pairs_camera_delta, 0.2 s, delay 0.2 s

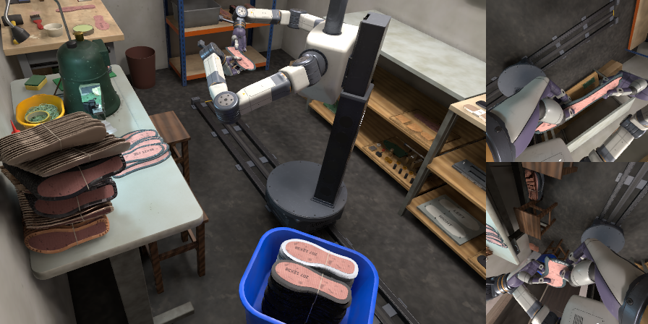R -34 -556 1847, 5 65 -75, -13 75 65, 0, tips 15 38 125, 21 51 126, 4 53 124, -13 48 121, -28 49 110. L -21 -476 1759, 75 -39 53, 18 -65 -74, 0, tips 15 -36 125, 21 -51 126, 4 -50 126, -13 -47 122, -27 -49 109. Base. Camera 1706, 6 -76 -65

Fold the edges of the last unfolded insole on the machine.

R: position x=+0 y=+0 z=+0 rotation rx=+0.0 ry=-0.1 rz=+0.0 thumb thumb_x=+2 thumb_y=+14 thumb_z=-5 index index_x=+0 index_y=-7 index_z=-3 middle middle_x=+0 middle_y=-2 middle_z=+0 ring ring_x=+0 ring_y=+0 ring_z=+0 little little_x=+0 little_y=+0 little_z=+0 | L: position x=+0 y=+0 z=+0 rotation rx=+0.0 ry=+0.0 rz=-0.1 grip=+21 thumb thumb_x=+0 thumb_y=+14 thumb_z=-1 index index_x=+0 index_y=-16 index_z=+0 middle middle_x=+0 middle_y=-15 middle_z=-1 ring ring_x=+0 ring_y=-18 ring_z=+0 little little_x=+0 little_y=-17 little_z=+0 | base forward=+0 left=+0 turn_left=+0.0
